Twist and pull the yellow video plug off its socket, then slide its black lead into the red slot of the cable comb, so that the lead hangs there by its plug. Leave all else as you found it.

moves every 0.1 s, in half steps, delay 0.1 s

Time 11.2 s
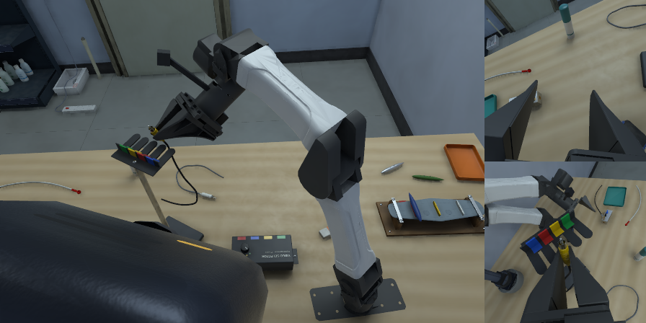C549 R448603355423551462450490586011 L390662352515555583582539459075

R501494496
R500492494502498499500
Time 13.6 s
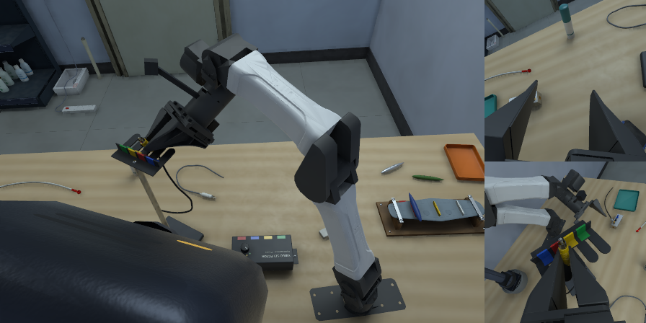C549 R445603348426551456444490582011 L390662352515555582582539459075

hold
hold
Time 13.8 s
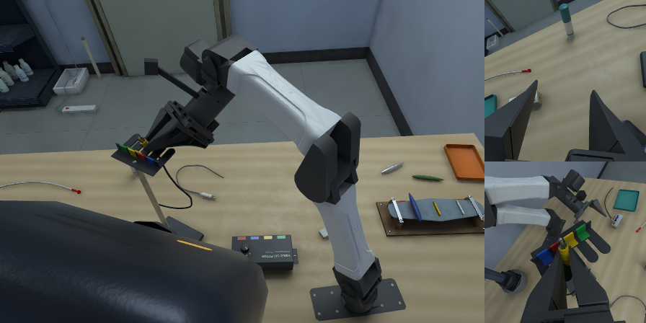C549 R445603348426551456444490582011 L390662352515555582582539459075

hold
hold
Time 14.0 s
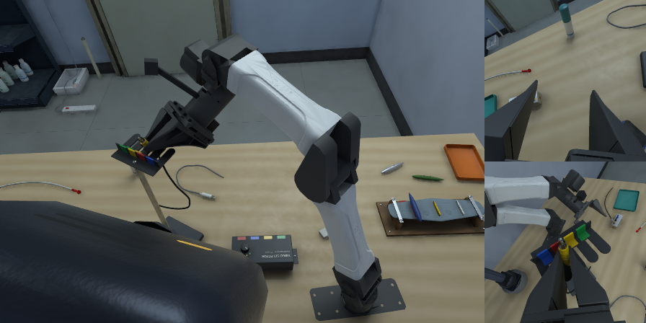C549 R445603348426551456444490582011 L390662352515555582582539459075

hold
hold
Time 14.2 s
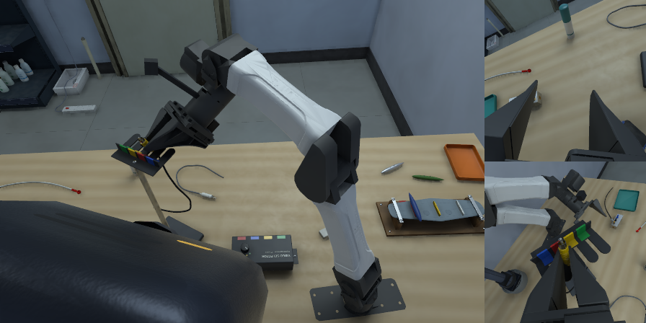C549 R445603348426551456444490582011 L390662352515555582582539459075

hold
hold
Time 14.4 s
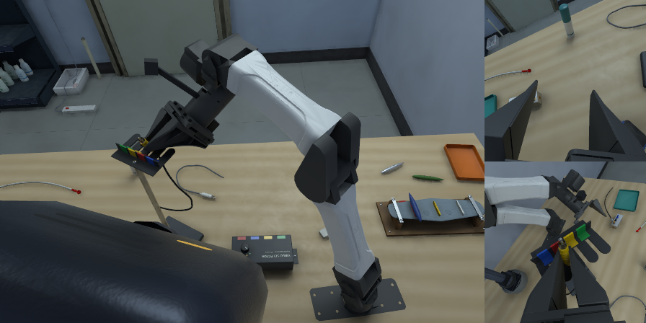C549 R445603348426551456444490582011 L390662352515555582582539459075

hold
hold
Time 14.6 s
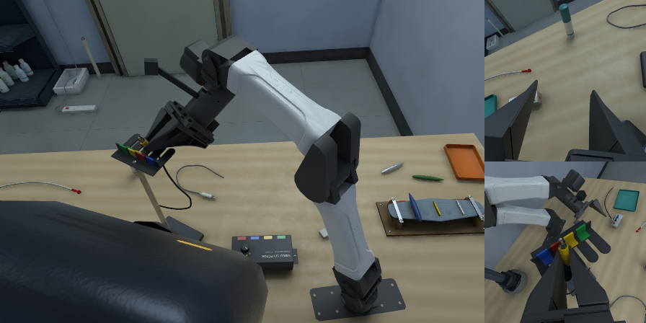C549 R445603348426551456444490582011 L390662352515555582582539459075

hold
hold
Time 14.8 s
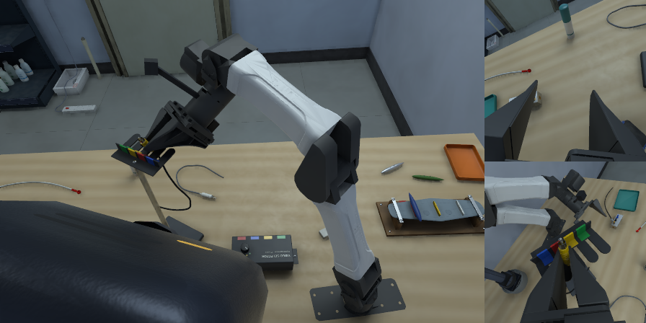C549 R445603348426551456444490582011 L390662352515555582582539459075

hold
R501502497500500500519
hold
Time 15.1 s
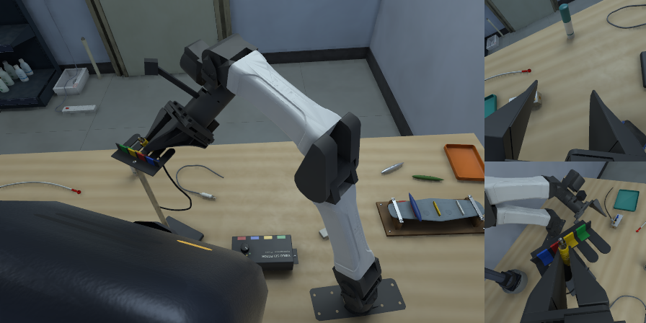C549 R445603348426551456444490582012 L390662352515555583582539459075

hold
R501506496
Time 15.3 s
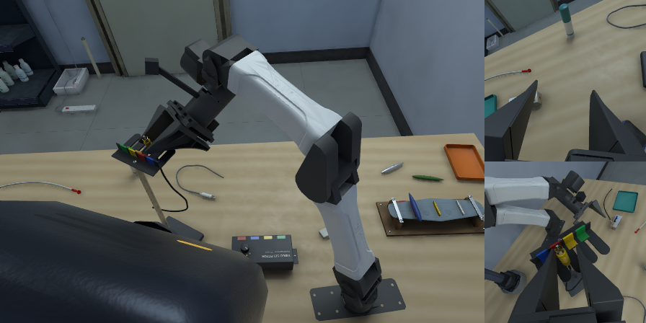C549 R445603348425550457444489582030 L390662352515555583582539459075

R503504497
R510498503499502498500
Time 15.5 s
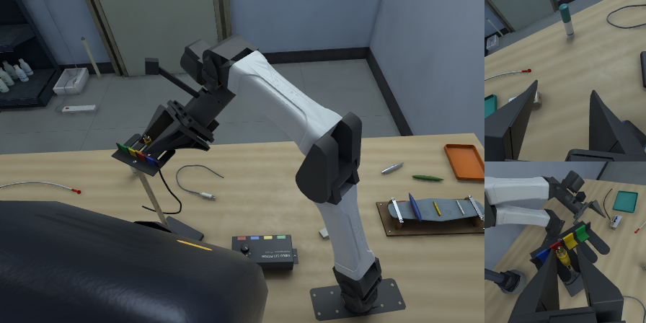C549 R445603348425550457445489582030 L390662352515555583582539459075

R521490512500504500500
R541480533501510504500
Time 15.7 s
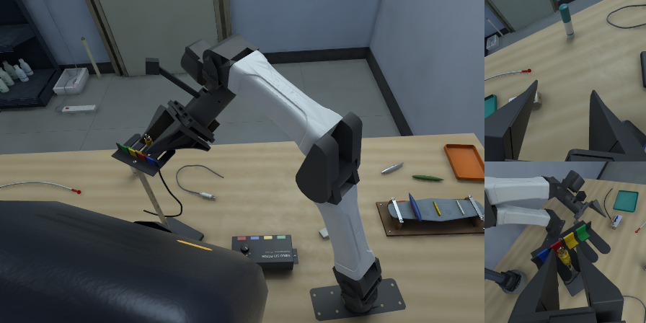C549 R446603349425551457445489583030 L390662352515555582582539459075

R555472551501514508500
R560476560501516508500
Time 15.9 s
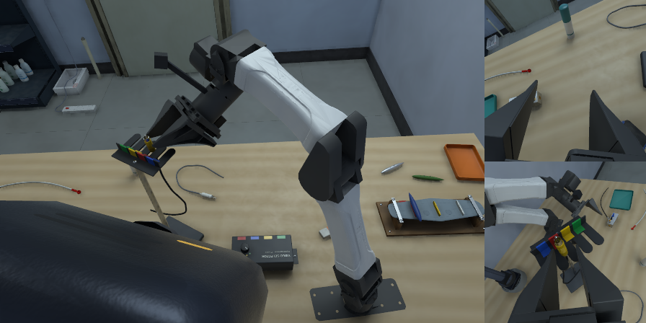C549 R450601353423550460449489585030 L390662352515555582582539459075

R555484557500516506500
R539490542502512506500
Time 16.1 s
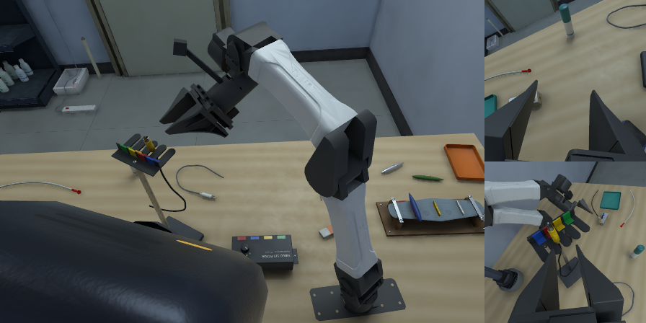C549 R456600360420548465454487588030 L390662352515555582582539459075

R525492525499508504500
hold
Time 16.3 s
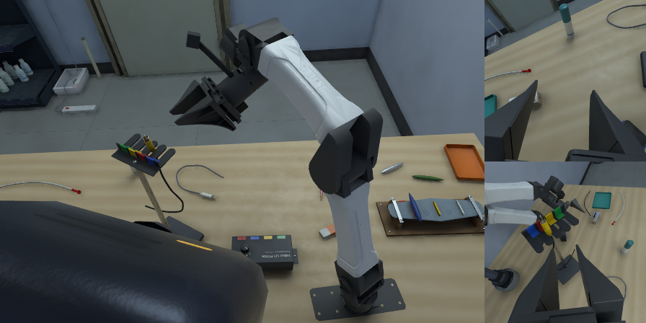C549 R459599364418547468457486589030 L390662352515555582582539459075

hold
hold
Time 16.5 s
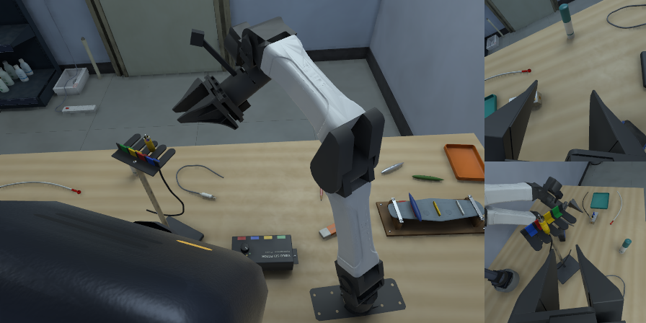C549 R460599365417546469458487590030 L390662352515555582582539459075

hold
hold
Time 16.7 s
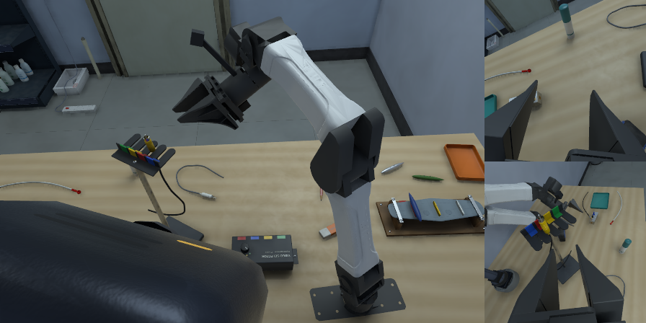C549 R460599365417546469458487590030 L390662352515555582582539459075

hold
hold
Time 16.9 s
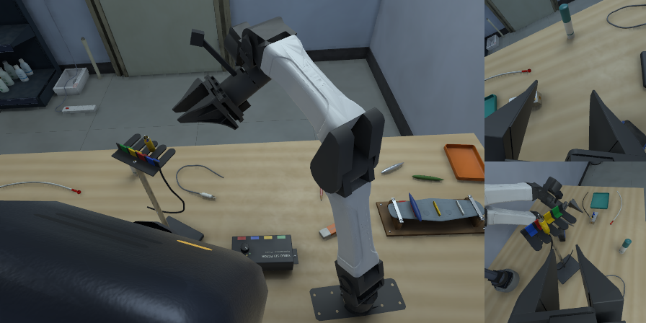C549 R460599365417546469458486590030 L390662352515555582582539459075

hold
hold
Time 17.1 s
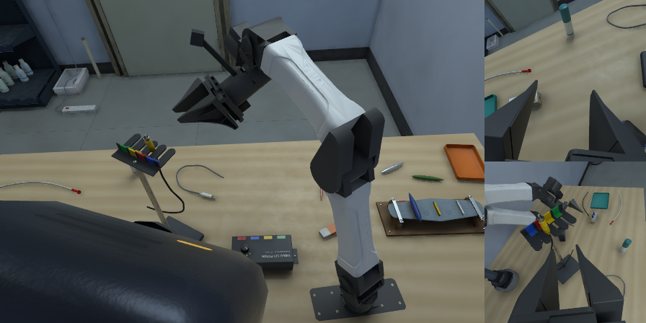C549 R460599365417546469458486590030 L390662352515555582582539459075

hold
hold
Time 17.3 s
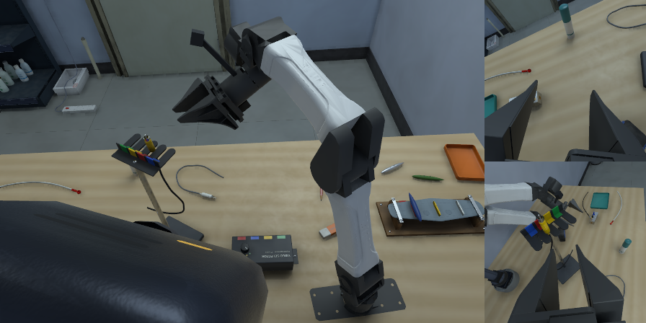C549 R460599365417546469458486590030 L390662352515555582582539459075

hold
hold
